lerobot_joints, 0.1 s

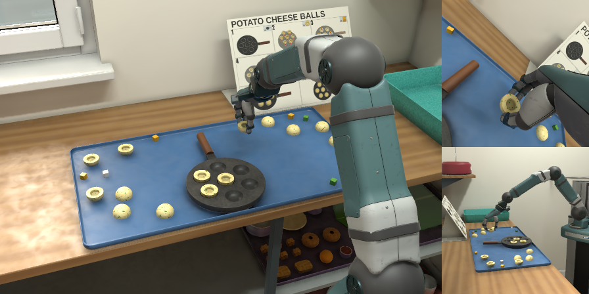R joints 40 29 93 20 0, 557 -395 86, 1 -1 -100, 77 -64 1, 34, tips 15 22 124, 24 72 125, 6 72 125. Torso joints 489. Base. Camera -2 562 775, 46 -68 -57, -83 -56 1
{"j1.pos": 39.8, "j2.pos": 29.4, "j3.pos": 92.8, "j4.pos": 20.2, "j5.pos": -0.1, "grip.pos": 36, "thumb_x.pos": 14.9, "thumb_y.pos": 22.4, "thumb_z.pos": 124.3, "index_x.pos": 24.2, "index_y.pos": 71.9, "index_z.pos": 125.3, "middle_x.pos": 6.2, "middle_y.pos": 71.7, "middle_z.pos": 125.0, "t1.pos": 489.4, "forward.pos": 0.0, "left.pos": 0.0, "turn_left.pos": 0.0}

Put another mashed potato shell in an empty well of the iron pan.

{"j1.pos": 37.7, "j2.pos": 22.4, "j3.pos": 102.8, "j4.pos": 18.0, "j5.pos": 0.1, "grip.pos": 21, "thumb_x.pos": 15.1, "thumb_y.pos": 28.0, "thumb_z.pos": 123.4, "index_x.pos": 23.0, "index_y.pos": 68.9, "index_z.pos": 124.5, "middle_x.pos": 6.1, "middle_y.pos": 68.7, "middle_z.pos": 124.3, "t1.pos": 489.4, "forward.pos": 0.0, "left.pos": 0.0, "turn_left.pos": 0.0}
